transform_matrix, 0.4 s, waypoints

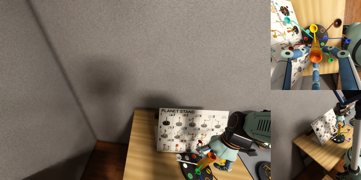R 271 -105 207, -1 0 -100, -79 62 0, 42, tips 0 -29 147, 25 14 147, -25 14 147. Base. Camera 58 221 733, 79 10 -61, 12 -99 0
matrix: -0.616 -0.788 -0.007 0.271 -0.788 0.616 -0.003 -0.105 0.006 0.003 -1.000 0.207; gripper: 0.042; thumb: 0.000 -0.029 0.147; index: 0.025 0.014 0.147; middle: -0.025 0.014 0.147
base: 0.000 0.000 0.000

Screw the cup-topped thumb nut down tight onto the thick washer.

matrix: -0.619 -0.786 -0.006 0.272 -0.786 0.619 -0.003 -0.106 0.006 0.003 -1.000 0.208; gripper: 0.029; thumb: 0.000 -0.023 0.146; index: 0.020 0.012 0.146; middle: -0.021 0.012 0.146
base: -0.001 0.000 0.000
